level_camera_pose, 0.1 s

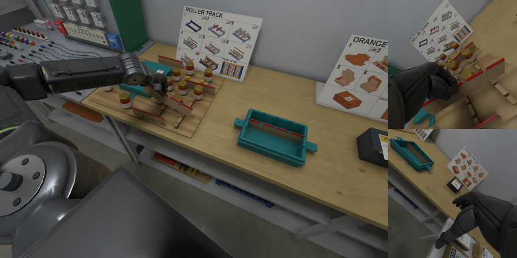R 521 341 -79, 0 100 0, 37 0 93, 81, tips 13 -10 103, 18 89 104, 3 90 105, -11 90 102, -24 88 86. L -125 452 531, 3 100 6, -42 7 -91, 0, tips 14 -36 103, 20 -45 105, 5 -43 105, -8 -34 51, -18 -33 46. Base. Head 36 52. Camera 584, 0 79 61, 100 0 0
R630585230500600500537500593081t500500500i500500500m500500500r500500500l500500500 L469613383503600506458507409000t500500500i500500500m500500500r500500500l500500500 B500500500 E500500

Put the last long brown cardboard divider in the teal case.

L471613382504600506458508409000t509456461i493527482m498526480r500500498l500500498
